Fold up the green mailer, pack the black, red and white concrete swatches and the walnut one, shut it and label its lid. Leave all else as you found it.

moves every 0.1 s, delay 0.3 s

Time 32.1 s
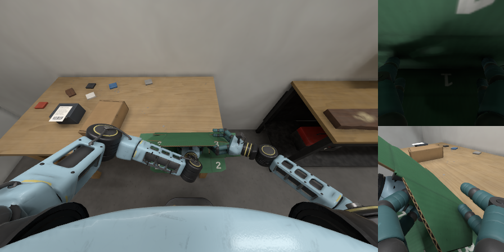C556 R527630323414522545548511587056t519464631i519536631m481532630r481464631e613594237 L502656323500564577400500500112t519567631i519433631m481434631r481567631e433589293 E500556

R519484541470513507500m500501501
R536482509484508502500m500502501
R546488478498503492500m500503501 Lt505493503
R544496462507500482500m500503500 L499509501i500503501
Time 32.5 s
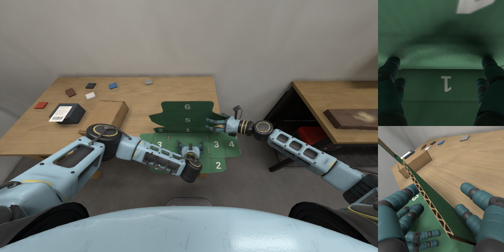C557 R528624343417533546556549567056t519464631i519536631m481531631r481464631e614586256 L502656322500564577400500500112t518567631i519433631m481434631r481567631e434589293 E500556

R535507457511497474500m500503500 L499504501
R526515457512495469500 L498498501
R520518459512494468500 L496493502498499500500
R516518459512492468500 L489491504492499499500t503493502
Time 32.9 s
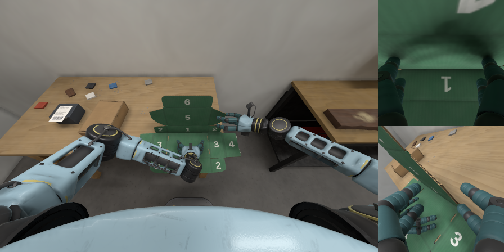C557 R544622332426546549566534567056t519464631i519536631m481535631r481464631e623571248 L502656322500564576400500500112t519567631i519434631m481434631r481567631e433589293 E500556

R512516458511491469500 L482492505485499499500t502495501i500500501
R506516460510490468500 L475493506479500499500t497502499i500499500
R491519478510487463500 L468497508472500500500t496506498e464474504
R474520498509484457500 L462500511467500500500i500499499
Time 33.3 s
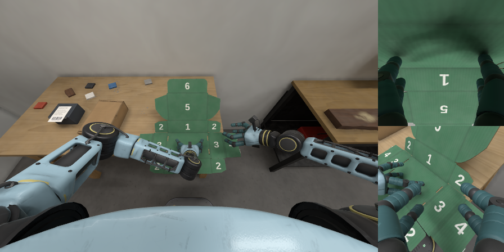C557 R549628319440562550567505574056t519464631i519536631m481535631r481464631e626557241 L499653323499570571400500500108t523560633i519435632m481434631r481567631e429587293 E500556

R455518505507483457500e473581543 L458502514462500500500
R442513500504484461500 L457503515461500499500
R436509483502485466500 L458504515461500499500
R438507467500485469500 L462506512465499499500
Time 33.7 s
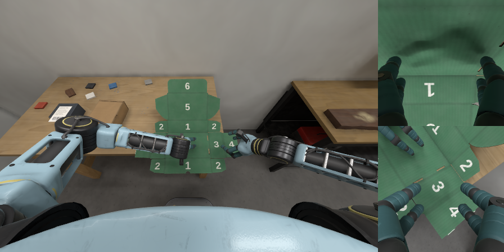C557 R544636315463579549548471583056t519464631i519536631m481536631r481464631e624570247 L488654326499590543400499500112t519565632i519434631m481434631r481567631e417578294 E500556

R452507451499485472500 L473510508475500499500
R468510441498486474500 L486514504486500499500
R482521442497489479500e465529508 L495517500
R490531449497492484500 L499517499
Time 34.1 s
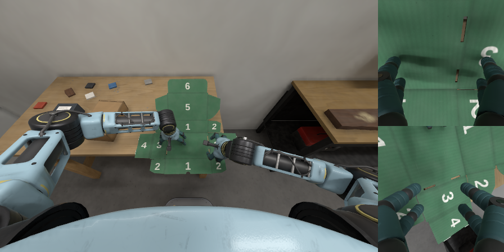C557 R525639307486588546520457588056t519464631i519536631m481536631r481464631e607593261 L476656329499600505400499500112t519566632i519434631m481434631r481567631e412574293 E500556

R495528466498495490500 L500514498r500499500
hold
hold
R499503500 Lt499499500r500497501
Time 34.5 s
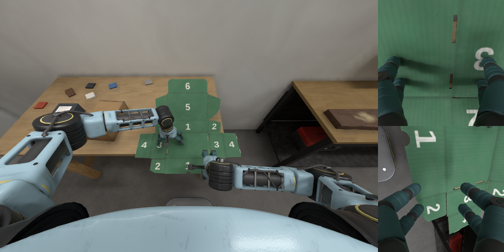C557 R520647291499590543501457590056t519464631i519536631m481536631r481464631e597602263 L474659331500600500400500500112t519567631i519434631m481434631r481568631e413576294 E500556

Lt499498500
hold
R500508502 Lr500496502
R500522504499499501500 Li500501501
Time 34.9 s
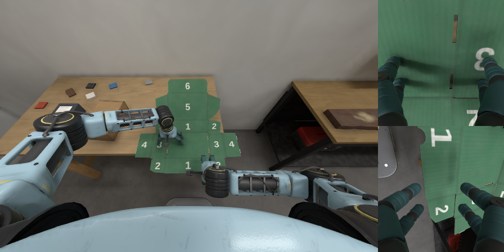C557 R520649290501590543500457590056t519464631i519536631m481536631r481464631e596603263 L474659331500600500400500500112t519567630i519434631m481434631r481568630e413576294 E500556

R500532507 Lt500498502
R500533512 Lt500497502r500495502
R500521517499500500500
R500505520498500500500
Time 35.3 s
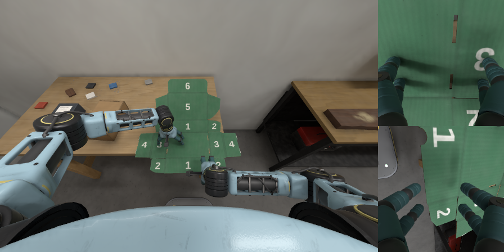C557 R520656291500591542500458591056t519464631i519536631m481536631r481464631e596603262 L474659331500600501400500500112t519567631i519434631m481434631r481568630e413576294 E500556

R500487520496500500500 Lr500494502
R499473519494500501500e500490517
R499466521493500501500 Lt500497501
R499465528492500500500t500505500i500495500m500495500r500506500
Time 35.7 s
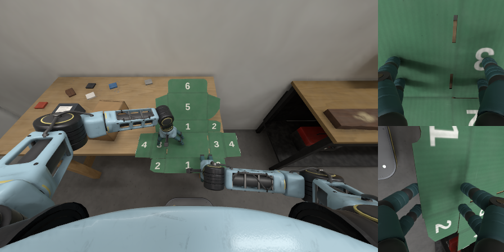C556 R520657296500592539499461592059t519461631i519536631m481536631r481461631e596603264 L474659331500600500400500500112t519567631i519433631m481434631r481567631e413576294 E500556

R499470535492500500500t500511499i500487498m500487498r500515499 Lt500497501i500502501r500494502
R498477541491500500500t500518498i500478495m500478495r500525496 Lm500501501
R499486544491500500500t500518498i500479495m500479495r500526496 Lt499496502
R499494546491500500500t500508499i500493498m500493498r500513498 Lr500494503
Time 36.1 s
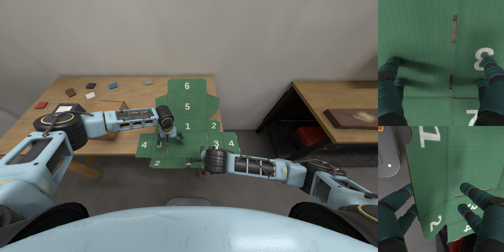C556 R520648303499595532499468595054t518461631i519532631m481531631r481461631e595599270 L474659331500600501400500499112t519566631i519433631m481434631r481567630e413576295 E500556

R499503545492500500500t500508499i500495500m500495500r500511498 Li500503501
R500510544493500500500t500505500i500500502m500500502r500507499
R500512536494500500500t500503501i500502502m500502502r500504500 Lr500493502
R500510523i500503502m500503502
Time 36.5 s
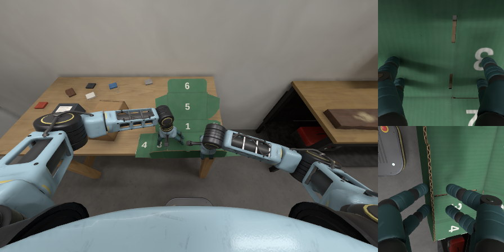C557 R520646318500598521499479598023t518476629i519515628m481515628r481476630e591597276 L474659331500600500400500499112t518566631i519433631m481433631r481567631e414576294 E500556

R500501502501500500500i500503502m500503502r500501501 Lm500502501
R500491480505500500500t500502500i500503501m500503501r500502500 Li500504502
R500489461509500500500t500502500i500503501m500503501r500502500e518501485 Lr500493503
R500492448511500500500e520504480
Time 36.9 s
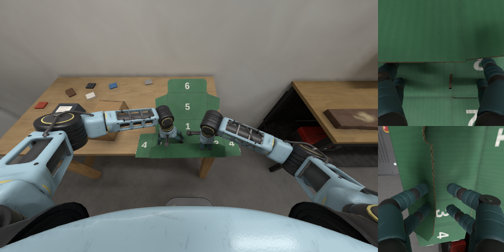C556 R520648324500599516499484599026t518475631i519517630m481517630r481475631e587597280 L474659331500600501400500499112t518566631i519433631m481433631r481566631e414576295 E500556

R506502447512500503500t500499500i500502500m500502500r500499500e527503473
R515511455512498506500t500501500i500501500m500501500r500501500 Lm500503501
R529516468511496512500t500489500i500515500m500515500r500488500 Lt500496501
R544516481511492517500t500495501i500508501m500508501r500495501 Li500505502
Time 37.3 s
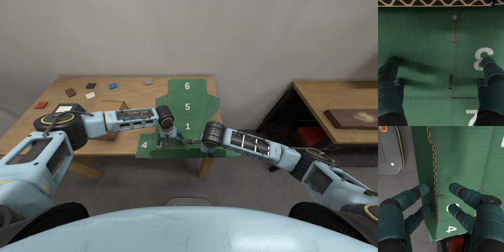C557 R521645308498595530500470595027t518476631i519520630m481520630r481477631e594597273 L474659331500600500400500499112t518566631i519433631m481433631r481567631e414576294 E500556

R555513491511490522500t500489500i500514500m500514500r500488500
R561511496511489524500i500508500r500493500
R552507497509490520500m500507500 Lm500503501r500492503
R534504498505494513500 L499513498
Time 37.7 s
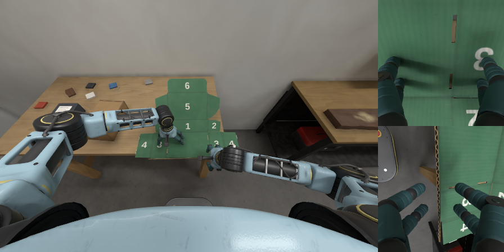C557 R532650302481590540499459591044t518469631i519529631m481529631r481470631e614588257 L474659331500600500400500499112t519566631i519433631m481433631r481567631e413576294 E500556

hold
R504501501501499502500
Li500505502r500491503
hold
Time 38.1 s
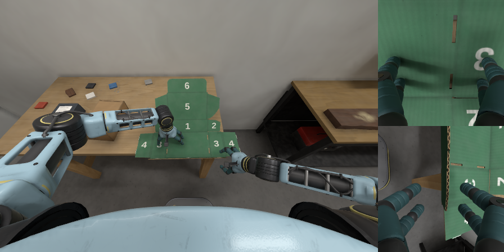C557 R545652301462581544500452588055t518464631i519535631m481536631r481465631e624570246 L474659331500600501400500499112t519566631i519433631m481434631r481567631e413576294 E500556

hold
R501495514490500499500
R502488527480499499500 Li500506502m500503502r500491503
R501486538474498501500
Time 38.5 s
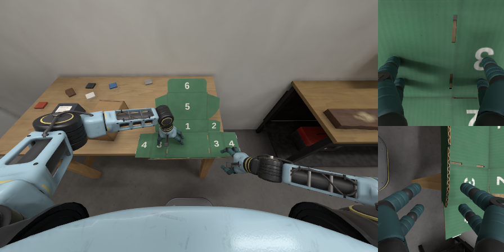C557 R545652301462581545499452588055t518464631i519535631m481536631r481464631e624570245 L474659331500600500400500499112t519566631i519433631m481434631r481567631e413576294 E500556

R499491541476497503500
R497499543481498505500 Lt499496502
R494506542485498506500e481518535 Lm500504501r500490503
R488509541487499506500
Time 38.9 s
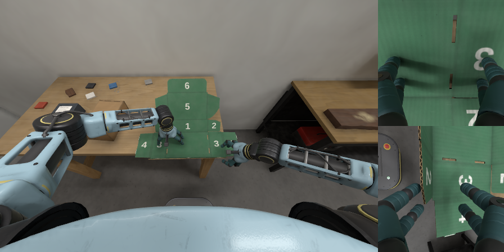C557 R546649312461590522498476597056t518463631i519535631m481536631r481464631e622571253 L474659331500600501400500499112t519566631i519434631m481433631r481567631e413576294 E500556

R479508537488500504500t500502500
R470506529489500502500
R463503519490500500500
R460502507491500499500t500502500 Li500506502
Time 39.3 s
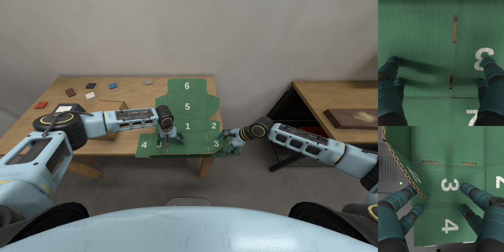C557 R542651325455589507498491600057t518463631i519535631m481536631r481464631e615578265 L474659331500600500400500499112t518567631i519434631m481434631r481567631e413576294 E500556

R459501495491501499500t500503500 Lr500490504
R461502484490501499500 Lt500495502
R466504476489501499500
R474505476490500500500 Lm500504502r500489504
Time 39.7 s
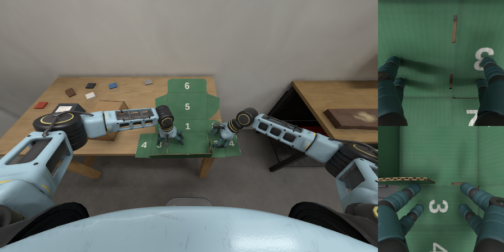C557 R531652327456590498497501600055t518464631i519535631m481536631r481464631e606584274 L474659331500600500400500499112t518567631i519434631m481434631r481567631e413576294 E500556

R484504483t501499500
R499500498499500500500
R519495516507500500500
R538492524513500500500t500498501 Li500507503
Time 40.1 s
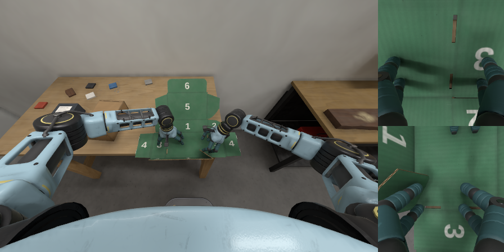C557 R522653320456589489498512599053t518466631i519535631m481536631r481464631e601587277 L474659331500600500400500499112t519566631i519434631m481434631r481566631e413576294 E500556

R553493518516500501500t500498501
R559495512512500501500e534478472 Lt499495502
R559496515504500502500
R554497527494500502500t499500499 Lm500505502
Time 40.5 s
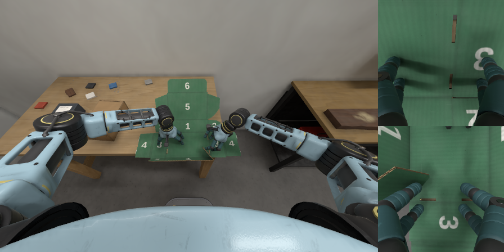C557 R534651325456590500498499600055t519464632i519535631m481536631r481464631e607584273 L474659331500600500400500499112t519566631i519433631m481433631r481566631e413576294 E500556

R550497542486500503500
R542499550482500504500
R532504552484500504500
R516509545489500503500
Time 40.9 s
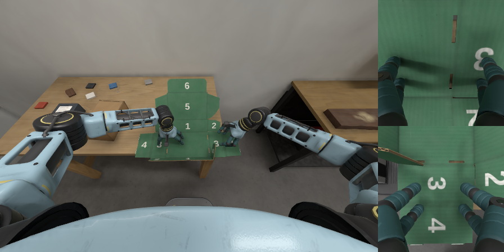C557 R550650332454589497498502600055t518464631i519535631m481536631r481464631e611579271 L474659331500600501400500499112t518566631i519434631m481434631r481566631e413576294 E500556

R498513535494500501500 Lr500488504
R481513522 Lr500488504
R467509510 Lr500488504
R464501497500501499500 Lr500488503
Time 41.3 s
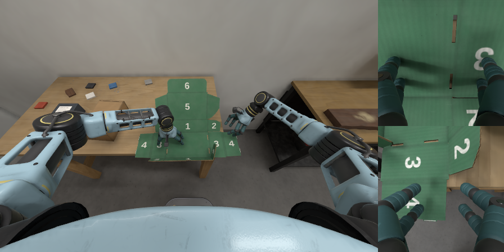C557 R558652347449585484497517598055t518464631i519535631m481536631r481464631e597582284 L474659331500600500400500499112t518566631i519434631m481434631r481566631e413576294 E500556

R471493483498501499500 Lt500495501
R481487472497501500500e524497485 Li500508503
R488486464495500500500e527495483
R487486462491500500500
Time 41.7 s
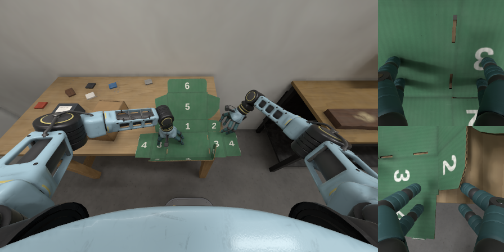C557 R547652347450585483498519598056t518464631i519536631m481536631r481464631e593584286 L474659331500600500400500499112t519566631i519433631m481433631r481566631e413576294 E500556

R481486464486499500500
R472486473483499500500 Lm500506502
R464488484483499500500 Lr500488504
R459493495487500500500 Lt499495503
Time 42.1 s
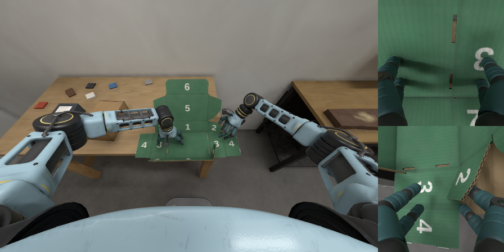C557 R543648336450584477499526596057t518464631i519537631m481536631r481464631e600582282 L474659331500600500400500499112t519566630i519434631m481434631r481566631e413576294 E500556

R457499506495500500500i500498500
R459507513506500500500i500498501
R463516517519500500500 Li500508503
R471519515524500501500
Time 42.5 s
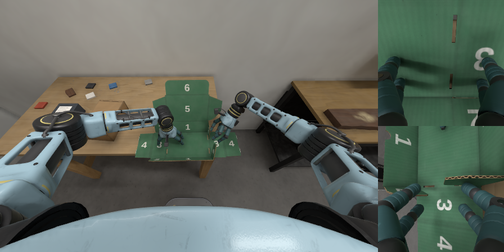C557 R530645333450579464498540592056t518464631i519536631m481536631r481464631e592584286 L474659331500600500400500499112t519566631i519434631m481434631r481566631e413576294 E500556

R482514510519500501500 Lr500488505
R496503503505500501500i500501500e503498499
R512490496487500500500i500502500
R525482491478500500500
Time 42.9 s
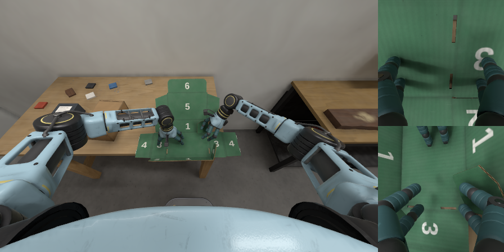C557 R521650337450584480498521598054t518464631i519534632m481536631r481464631e590586287 L474659331500600500400500499112t518566631i519434631m481434631r481566631e413576294 E500556

R535482488479500500500i500503500 Lr500489504
R542488491489500500500
R546498497502500500500 Lt500494501r500489503
R549501497509500500500 L499511498
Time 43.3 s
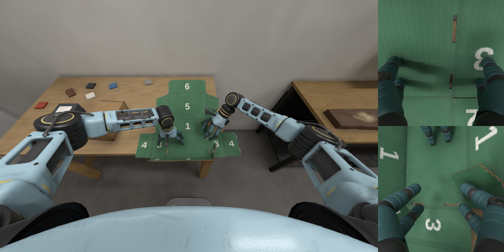C557 R527646335450580468498537593055t518464631i519535631m481536631r481464631e590584288 L474659331500600500400500499112t518566632i519434631m481434631r481566632e414576294 E500556

R552495488i500500499 L499507498
R554488474509496503500 L499504496i500509503
R551487461516489509500i500499500 L500504493t499496502
R547490450526481515500e555472435 L500504490500502500500
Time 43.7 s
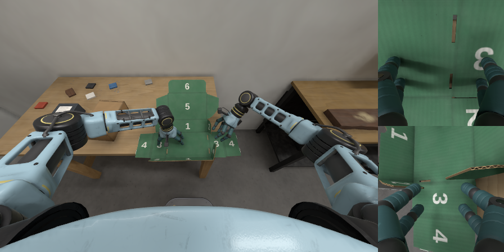C557 R545645331450582472498532595057t518464631i519536631m481536631r481464631e601582281 L474659330500600500400500499112t519565631i519434631m481434631r481565631e413576294 E500556

R542494443537475519500 L500504487500503500500
R538500439544472520500 L499505487t500497501
R534507440549471519500 L499505492t501497501i500507502r500492502
R530516446551472516500 L499507496t501498501m500504502r500493502
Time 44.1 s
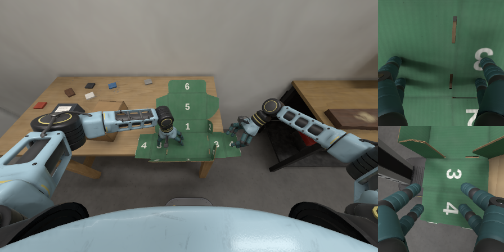C557 R560641315441579486476499597056t518464631i519536631m481536631r481464631e618573260 L474658327500600500400500501112t518564632i519435632m481435631r481564632e412576292 E500556

R523530456551475512500 L498510499i500506502r500494502
R517540466549478508500 L498514499t501499500m500503501
R512539477539484504500 Li500505501r500495501
R507531485528489501500 Lt501499500r500496501
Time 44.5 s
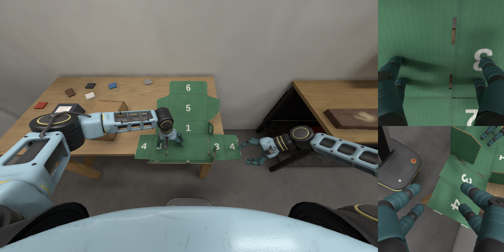C557 R568646301429570506456449574056t518464631i519536631m481536631r481464631e626559242 L474659327500600501400500502112t518564632i519436632m481435632r481563632e412576293 E500556

R502523491520493499500 Li500504501m500502500
R500519494516494499500e498514496 Lt501499501m500502501r500496502
R499518495515495500500e497519492 Li500503502m500501501r500496502
R501518495514495500500e496522488 Lt501499501m500501501r500497502
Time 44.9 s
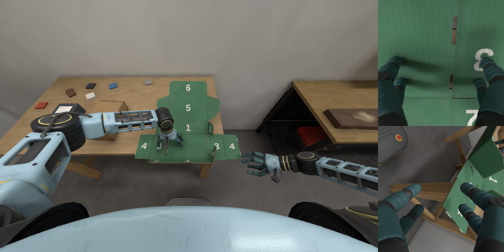C557 R571658295424562521449424540056t518464631i519536631m481536631r481464631e626561241 L474659328500600501400500502112t518565631i519436631m481435631r481564631e411576294 E500556

R501518495514496500500e496521486 Li500503502
R502524496512497500500e493528486 Lt501500500i500502501
R501535500e486543485 Lr500498501
R500536502e484542488 Lm500501500
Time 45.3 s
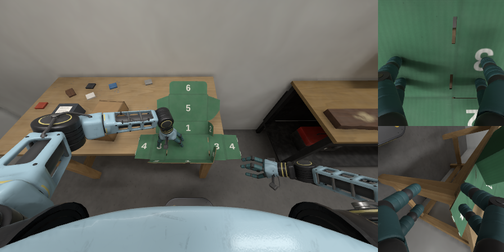C557 R572663294423558525447419525056t518464631i519536631m481536631r481464631e625568238 L474659328500600501400500502112t519565632i519436632m481435632r481564632e412576294 E500556

R499526502e488529492 Li500501501m500499500
Lr500499501
Lr500499500
Li500501500
